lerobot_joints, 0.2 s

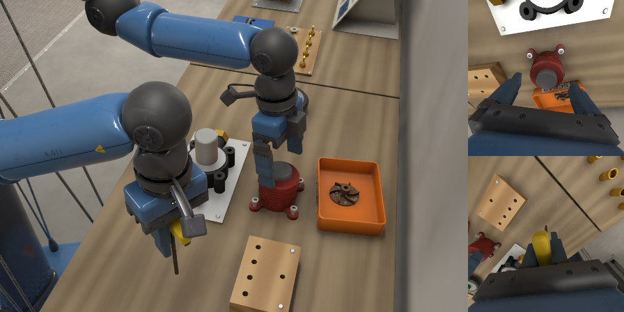R joints -12 10 103 0 -113 -137, 476 -129 159, 0 0 -100, -52 -86 0, 22. L joints -9 15 84 1 -90 -3, 559 136 97, 15 -4 -99, 22 98 0, 94. Torso joints 831. Base. Camera 692 -474 711, -25 67 -70, 93 36 2
{"right_j1.pos": -12.4, "right_j2.pos": 9.7, "right_j3.pos": 103.1, "right_j4.pos": 0.0, "right_j5.pos": -112.6, "right_j6.pos": -136.5, "right_grip.pos": 23, "left_j1.pos": -9.1, "left_j2.pos": 15.3, "left_j3.pos": 83.7, "left_j4.pos": 0.6, "left_j5.pos": -90.0, "left_j6.pos": -3.3, "left_grip.pos": 100, "t1.pos": 831.2, "forward.pos": 0.0, "left.pos": 0.0, "turn_left.pos": 0.0}

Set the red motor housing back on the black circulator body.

{"right_j1.pos": -12.4, "right_j2.pos": 9.7, "right_j3.pos": 103.1, "right_j4.pos": 0.0, "right_j5.pos": -112.7, "right_j6.pos": -136.5, "right_grip.pos": 0, "left_j1.pos": -9.0, "left_j2.pos": 15.2, "left_j3.pos": 80.5, "left_j4.pos": 0.6, "left_j5.pos": -86.7, "left_j6.pos": -3.4, "left_grip.pos": 100, "t1.pos": 831.2, "forward.pos": 0.0, "left.pos": 0.0, "turn_left.pos": 0.0}
